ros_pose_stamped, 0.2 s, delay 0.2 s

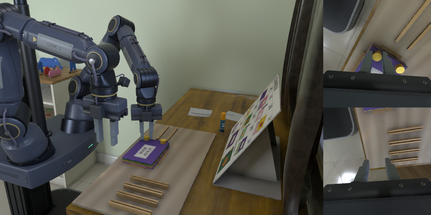R 458 -238 160, -1 0 -100, 100 -6 -1, 36. L 457 32 46, 0 0 -100, 89 46 0, 21. Base. Camera 837 -817 510, -33 88 -35, 93 36 1
right_pose: {position: {x: 0.4584, y: -0.2378, z: 0.1605}, orientation: {x: -0.727, y: -0.687, z: 0.004, w: 0.001}}
right_gripper: {position: 0.0356}
left_pose: {position: {x: 0.4566, y: 0.0317, z: 0.0455}, orientation: {x: -0.521, y: -0.854, z: 0.000, w: 0.001}}
left_gripper: {position: 0.0206}
base: {forward: 0.0000, left: 0.0000, turn_left: 0.000}

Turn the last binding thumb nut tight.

right_pose: {position: {x: 0.4586, y: -0.2379, z: 0.1603}, orientation: {x: -0.727, y: -0.687, z: 0.004, w: 0.002}}
left_pose: {position: {x: 0.4569, y: 0.0305, z: 0.0450}, orientation: {x: -0.680, y: -0.733, z: 0.003, w: -0.002}}
left_gripper: {position: 0.0070}
base: {forward: 0.0000, left: -0.0001, turn_left: 0.000}
